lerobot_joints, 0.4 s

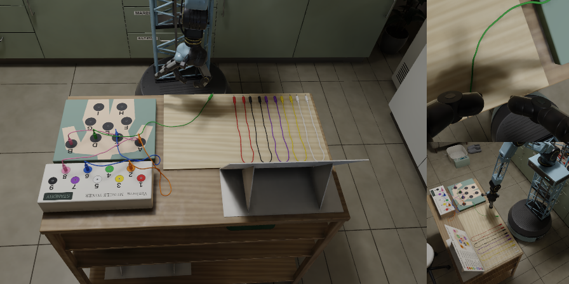R joints 0 49 -6 119 6 4 113, 636 -71 924, 13 -8 -99, -54 -84 0, 27, tips 0 -28 158, 30 125 157, 0 22 160, -30 125 157. Torso joints 704. Base. Camera 1691 -246 1970, -58 16 -80, 19 98 6
{"j1.pos": 0.0, "j2.pos": 49.1, "j3.pos": -6.0, "j4.pos": 119.3, "j5.pos": 6.4, "j6.pos": 3.8, "j7.pos": 112.6, "grip.pos": 18, "thumb_x.pos": 0.0, "thumb_y.pos": -28.5, "thumb_z.pos": 157.6, "index_x.pos": 30.3, "index_y.pos": 124.6, "index_z.pos": 157.1, "middle_x.pos": 0.0, "middle_y.pos": 22.0, "middle_z.pos": 159.7, "ring_x.pos": -30.3, "ring_y.pos": 124.5, "ring_z.pos": 157.1, "t1.pos": 704.0, "forward.pos": 0.0, "left.pos": 0.0, "turn_left.pos": 0.0}

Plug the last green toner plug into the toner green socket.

{"j1.pos": -1.3, "j2.pos": 51.7, "j3.pos": -2.7, "j4.pos": 117.1, "j5.pos": 3.6, "j6.pos": 9.1, "j7.pos": 122.0, "grip.pos": 13, "thumb_x.pos": 0.0, "thumb_y.pos": -24.1, "thumb_z.pos": 157.3, "index_x.pos": 30.3, "index_y.pos": 123.5, "index_z.pos": 157.7, "middle_x.pos": 0.0, "middle_y.pos": 18.9, "middle_z.pos": 158.7, "ring_x.pos": -30.3, "ring_y.pos": 123.8, "ring_z.pos": 158.1, "t1.pos": 703.9, "forward.pos": 0.0, "left.pos": 0.0, "turn_left.pos": 0.0}
